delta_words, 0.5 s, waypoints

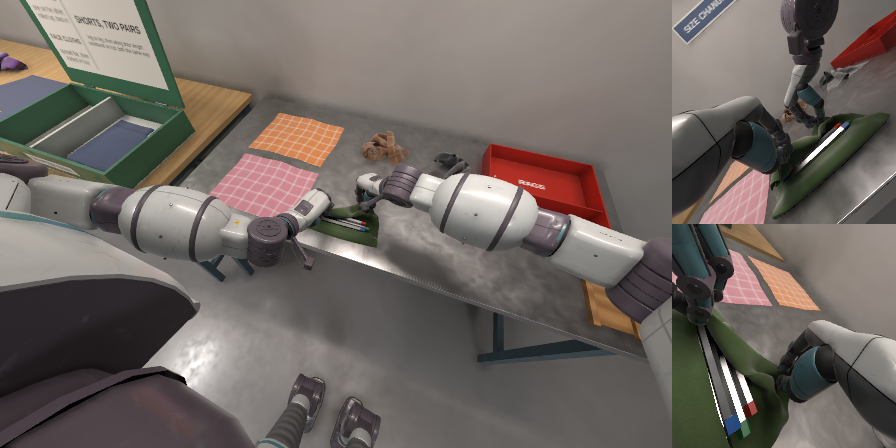R 99 652 494, -2 100 3, -35 -4 94, 0, tips 23 51 150, 30 70 153, 6 70 153. L -40 591 419, 15 87 47, -49 47 -73, 0, tips 21 -57 150, 32 -64 153, 6 -66 153. Base. Head 24 57. Camera 670, 0 84 54, 100 0 0

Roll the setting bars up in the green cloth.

R right 1 down 1 near 1 tipaway 0t502525489i499480493m500490497 L right 0t504479489i497516492m500508496 E500500
